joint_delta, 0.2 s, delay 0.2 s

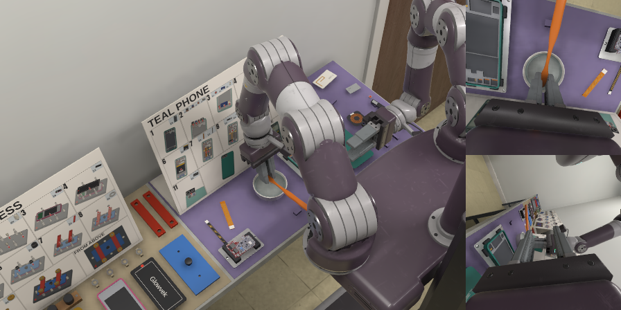R joints 31 56 52 85 -120 -83 79, 272 -93 134, 0 100 -1, 1 1 100, 40. L joints -17 53 19 91 8 30 9, 394 74 48, -24 0 -97, 0 100 0, 12. Torso joints 801. Base. Camera -296 679 1401, 48 -35 -81, -63 -77 -4

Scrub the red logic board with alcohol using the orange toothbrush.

L500525506483503485496488 B500500500
